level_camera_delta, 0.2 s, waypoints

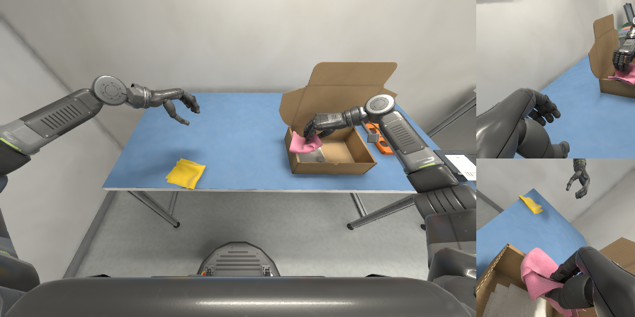R 285 466 440, -23 96 15, -96 -25 15, 0, tips 17 39 125, 22 53 127, 5 52 127, -13 47 121, -28 49 110. L -163 357 444, 48 88 1, -55 30 -78, 39, tips 15 -20 124, 21 -74 125, 4 -74 125, -13 -75 122, -28 -76 109. Base. Head 0 52. Camera 1379, 0 81 59, 100 0 0

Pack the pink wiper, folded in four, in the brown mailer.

R517518499501500504500t504545473i497471486m500486492r500500500l500500500 L500500500500500500501t500500500i500500500m500500500r500500499l500500500 B500500500
